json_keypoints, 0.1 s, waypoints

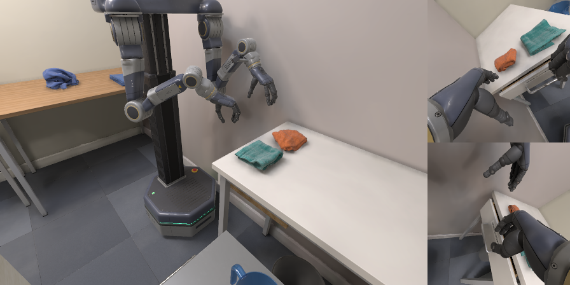R 394 34 923, 10 12 -99, 57 81 16, 27, tips 15 26 124, 21 68 126, 4 68 125, -12 69 122, -28 71 109. L 426 203 982, 0 0 -100, -100 0 0, 96, tips 15 12 123, 21 -105 124, 4 -106 125, -13 -107 122, -28 -104 102. Base. Camera 942 -556 1313, -62 57 -54, 67 74 1
{"right": {"points": [381.6, 19.7, 1041.5, 380.5, 14.9, 919.3, 407.6, 53.1, 926.8], "thumb": [14.9, 26.0, 124.2], "index": [20.9, 68.4, 125.5], "middle": [4.1, 68.4, 125.4], "ring": [-12.3, 69.2, 121.6], "little": [-27.7, 71.1, 109.3]}, "left": {"points": [425.8, 203.2, 1102.0, 368.0, 203.0, 981.9, 484.0, 202.8, 982.1], "thumb": [15.2, 12.3, 123.0], "index": [21.1, -105.3, 124.4], "middle": [3.6, -106.3, 125.5], "ring": [-12.9, -106.6, 121.6], "little": [-28.2, -104.4, 102.2]}, "base": [0.0, 0.0, 0.000]}

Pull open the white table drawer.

{"right": {"points": [374.2, 20.8, 1021.4, 377.8, 22.7, 899.1, 412.1, 54.4, 910.0], "thumb": [14.9, 25.3, 124.4], "index": [20.9, 67.3, 125.5], "middle": [4.1, 67.8, 125.5], "ring": [-12.3, 69.0, 121.6], "little": [-27.9, 72.0, 109.2]}, "left": {"points": [425.5, 203.2, 1101.7, 368.5, 203.8, 981.2, 484.5, 202.5, 982.2], "thumb": [15.5, 12.0, 122.9], "index": [21.1, -105.7, 124.0], "middle": [3.7, -106.1, 124.7], "ring": [-12.8, -106.7, 121.5], "little": [-28.0, -104.3, 102.0]}, "base": [-0.1, 0.0, 0.000]}
